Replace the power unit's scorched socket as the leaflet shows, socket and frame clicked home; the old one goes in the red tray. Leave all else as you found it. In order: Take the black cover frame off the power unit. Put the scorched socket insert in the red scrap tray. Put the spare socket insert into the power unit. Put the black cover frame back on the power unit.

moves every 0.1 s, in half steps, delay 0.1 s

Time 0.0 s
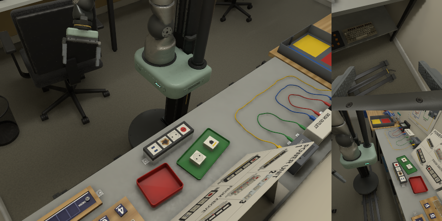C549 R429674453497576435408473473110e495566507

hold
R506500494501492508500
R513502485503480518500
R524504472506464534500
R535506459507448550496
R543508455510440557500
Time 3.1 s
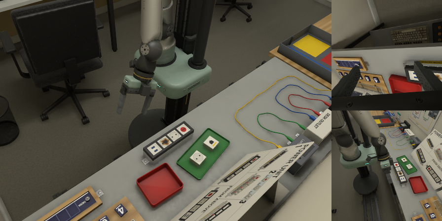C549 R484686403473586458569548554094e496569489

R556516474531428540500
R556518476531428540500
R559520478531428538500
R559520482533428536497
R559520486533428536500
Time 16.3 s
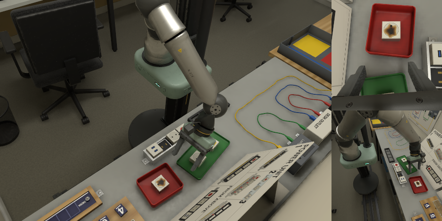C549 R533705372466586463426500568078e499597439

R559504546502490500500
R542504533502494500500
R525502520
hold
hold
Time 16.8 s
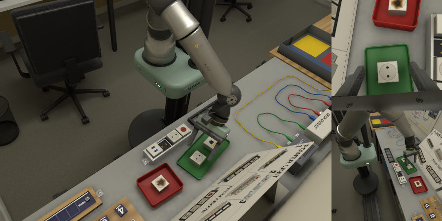C549 R543706380468587462423500564078e505596440

hold
hold
R500518500500498498491e495512488
R500536502500498498483
R500542500500500500500
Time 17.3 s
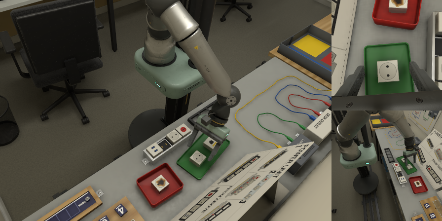C549 R543710380469587462423501564061e504598438

R502540502500500500496
R500530500
R500522500
R500514500
R500510500
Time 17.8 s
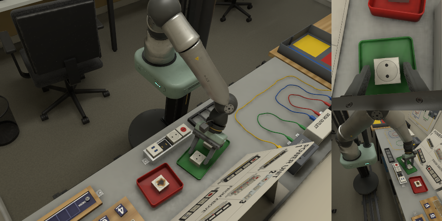C549 R543718380469587462423501564057e506603434

hold
hold
R500500500500500500474
hold
hold
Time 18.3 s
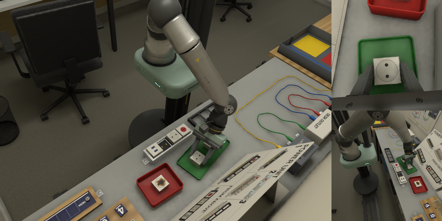C549 R543718380469587462423501564044e506603434

hold
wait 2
R500478500
R496456500
R484434507500502500500
R467428512500506500500
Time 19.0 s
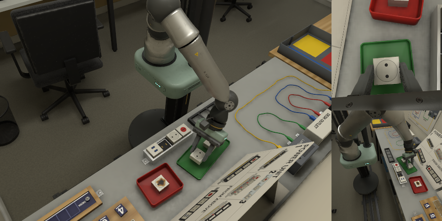C549 R542710380469587462423501564044e504597439

R436452524500510500500
R410482534500514500500e455464541
R400498537500516500500e457470539
R404502537502516500500e465474539
R426508529502512500500e476484526
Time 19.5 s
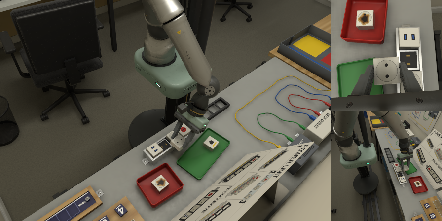C549 R519703389465587466432501573044e493587451

R447514520500508500500e483494511
R471518512
R486518505500502500500
R496512500
R500504500
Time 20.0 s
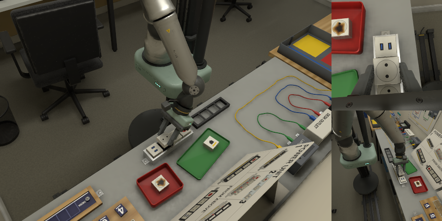C549 R512707392464587467435501576044e491587451

hold
hold
R500508500
R500518500
R500520500
R500516500
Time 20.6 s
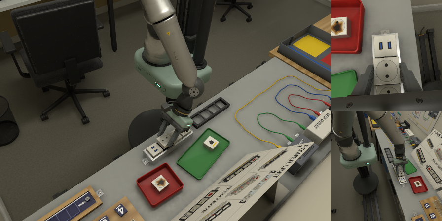C549 R512710392464587467435501576044e491588449

R500512500
R500512500
hold
R500502500
hold
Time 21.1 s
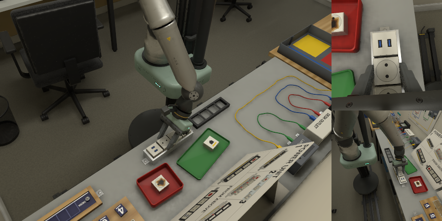C549 R512713392463587467435501576044e491590447

hold
R500508500
R500518500
R500520500
R500522500
R500514500
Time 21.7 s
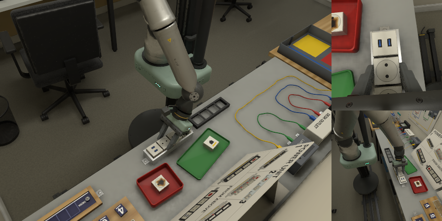C549 R511714392463586467435501576044e492591446

R500508500
R500502500
R500498500
hold
hold
R500500500500500500500
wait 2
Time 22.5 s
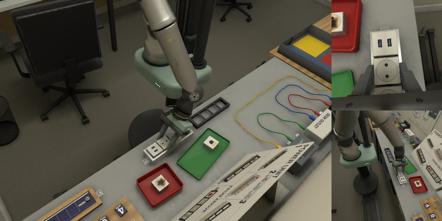C549 R511714392463587467435501576044e492590447

hold
R500500500500500500516
hold
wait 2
R500492500
R500472500502500498500
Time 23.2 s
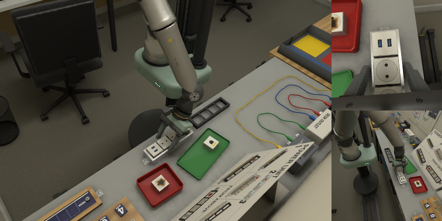C549 R511713392463587467435501576060e492590447

R511458511502500498508
R534458534
R554470554502500500512
R567484568
R573496573502500500504
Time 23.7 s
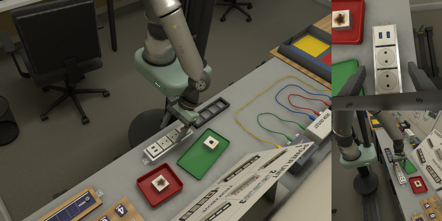C549 R520704401464587468435501576073e497583455

R575502575
R573504575502500498505
R573504575
R571502571502500500504e538506495
R565502564502500500500e534508492
